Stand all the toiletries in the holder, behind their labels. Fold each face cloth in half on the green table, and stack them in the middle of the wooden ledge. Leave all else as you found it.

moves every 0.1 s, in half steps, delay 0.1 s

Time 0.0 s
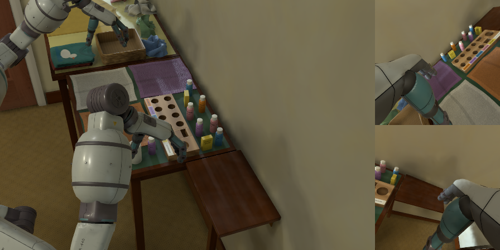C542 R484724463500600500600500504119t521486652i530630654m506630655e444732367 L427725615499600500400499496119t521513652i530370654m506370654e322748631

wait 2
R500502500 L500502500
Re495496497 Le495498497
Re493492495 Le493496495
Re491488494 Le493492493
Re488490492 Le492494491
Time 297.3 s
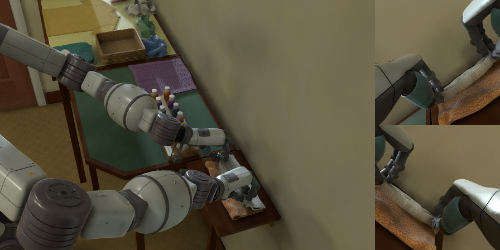C542 R554765458537592515580460546001t523542654i531565655m505562654e442668368 L538764498537592514410540480002t522456654i530434655m505434655e407726564

R487520496492502520500 L487522496492502520500
R487522496492500520500 L489522496492502520500
R493516497493500518500 L493516497493502518500e509490496
R495512497494500513500 L496510499494500513500e508490498
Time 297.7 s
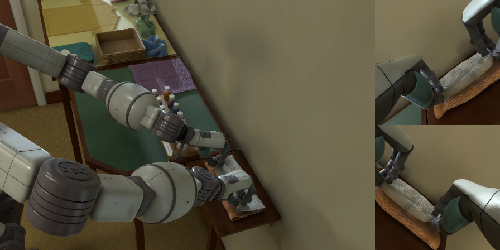C542 R550770457524597509584475547001t523542654i531565655m506562654e448656375 L535770497523597508405525479002t522457654i530434655m506435655e408725563

R498506498496502509500 L498506500498500509500
R498502500
L500500500
R500502498498500502500
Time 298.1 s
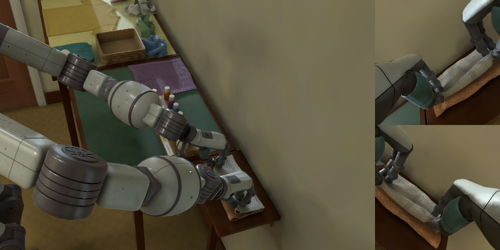C542 R550771456521598507586479547001t523542654i531565655m506561654e450653378 L535770497520598507404521479002t522457654i530434655m506435655e409724562

R500500500
hold
hold
hold
R498498500500500502500i498486495m500496498e500498500 L498498498498500502500
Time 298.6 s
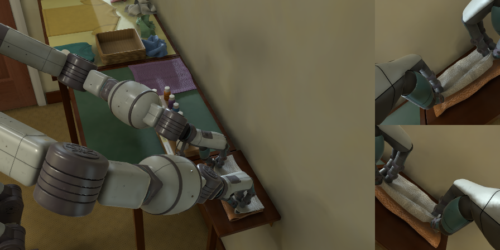C542 R550771456520598507586479547001t523542654i531565655m506561654e451652379 L535771497520598507404521479002t522457654i530434655m506435655e409724562

R496498499499500504500t500512496i499496498m500505500e503488506 L496496499497500507500t501488496i499504498m500499499
R496496499497500507500t499495499i499514500m500517501e506480509 L496496499497500507500t500506499i500487500m500483500e507488505
R496496499498500509500t499482499i500527499m500530501e509476515 L496496499497500507500t499519499i500474499m500476501e512482508
R497496496498500509500t499479500i500526500m500527501 L496498499497500507500t499523499i500475499m501480499e512480510
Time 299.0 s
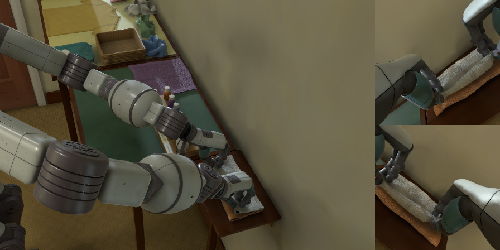C542 R549770456517598506586482547005t522542653i530568655m506567654e451650380 L534770497517598506404518479006t522457654i530431655m505430655e409723563

R495498495497500507500i500519499m500516500e507478513 L496498499497500507500i500482499m500485499e512482510
R495498497497500505500t500494500i500507500m500506500e504484509 L494500501499500506500t500507500i500494500m500493499e507488507
R493502497497500505500t500499500i500501500e506488511 L494500501499500506500t500501500
R496498499499500504500e504486509 L494498499497500505500t500499500
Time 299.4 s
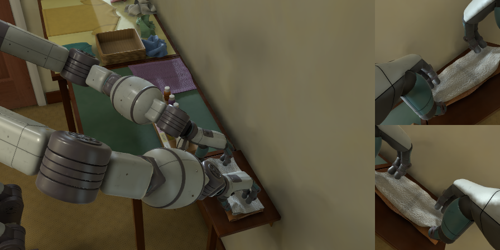C542 R548770455513599504587487547051t521522653i530594655m506593654e452647382 L533770497513599505403514479051t521479653i530406654m506408654e411720564

R495498497499500504500i500499500e503488507 L496500499497500505500
R495500497499500504500e503492506 L494500499
R495502497e500494502 L493500497499500504500
R495500497498500502500e500496500 L494500499
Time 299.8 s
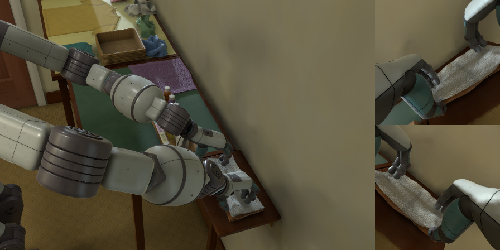C542 R547770454510599503587490547050t521522653i530593655m506593655e453644383 L531770496510599503403510479051t521478653i530407655m506407654e411720565

R495498497498500502500e497496496 L496500499
R493500497e500500498 L494502499500500502500
R493500497500500502500e497500494 L494500499
R495498497500500502500e497500494 L494498499500500502500
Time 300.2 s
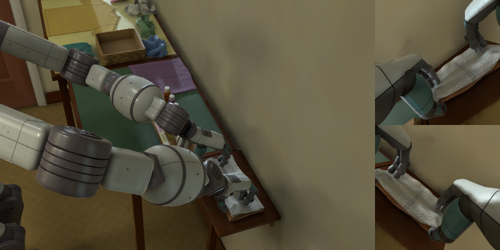C542 R546770454508600503588491548050t521522653i530593655m506593655e453644383 L530770496508600503403509479051t521478653i530407655m506407654e411720565

R495502495e497502494 L494502499498500502500
R495500497498500502500e497506493 L496500499
R495500497 L496500499
L493502497500500502500
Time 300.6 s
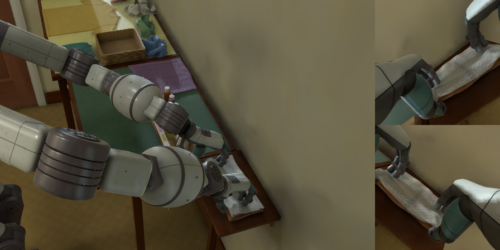C542 R545770453507600502588493548050t521522653i530593655m506593655e452645381 L529770496507600502403507478051t521478653i530407655m506407654e411721565

R498498498e494508489 L496500499
R498496498e491510485 L498494498
R495494497e491506485 L498492500
R496486499e491502485 L498486498
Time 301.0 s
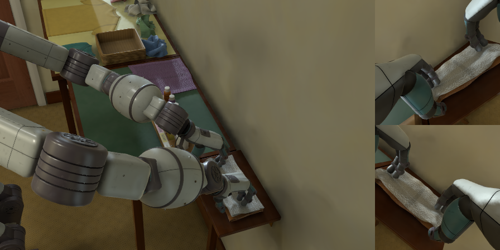C542 R544770453507600502588493547050t521522653i530593655m506593655e451646379 L528770496506600502403507478051t521478653i530407655m506407654e411720565

R496482501e491498485 L496484499
R496478501e491498485 L496478499
R496478499e489496484 L496480499
R497482496e489500484 L498480498
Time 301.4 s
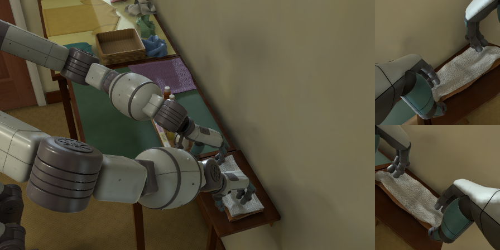C542 R543766453507600502588493548050t521522653i530593655m506593655e448646375 L527766495506600502403507478051t521478653i530407655m506407654e411720566

R498490498e491506487 L498488498
R498496500e497504494
hold
L500500500
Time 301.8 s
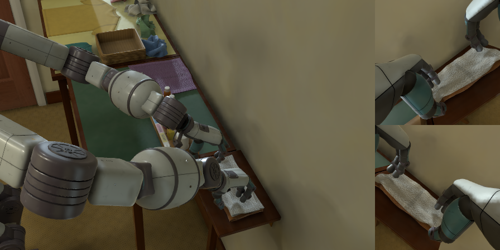C542 R543764452507600502588493548050t521522653i530593655m506593655e447646374 L527764495506600502403507478051t521478653i530407655m506407654e411719567

hold
hold
R502502500t500497500i500504500m500503500 L502500500t500504500i500496500m500496500
Rt500494500i500507500m500507500e497514494 Lt500507500i500492500m500492500
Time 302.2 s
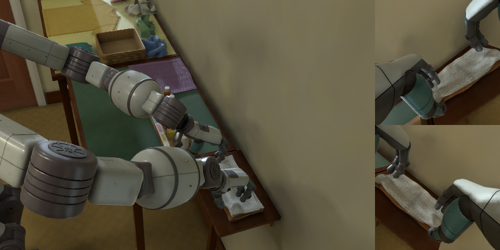C542 R543764452507600502588493548051t521522653i530593655m506593655e447646374 L527764495506600502403507478051t521478653i530407655m506407654e412719567

R504504501t500490500i500510500m500510500 L504504501500502500500t500510500i500489500m500489500
R504506501500502502500t500489500i500511500m500511500e500518498 L507506503t500511500i500489500m500489500
R505508503t500489500i500511500m500511500e502516502 L507508505t500511500i500490500m500490500
R507512503500504502500t500492500e500518500 L509508504498502500500
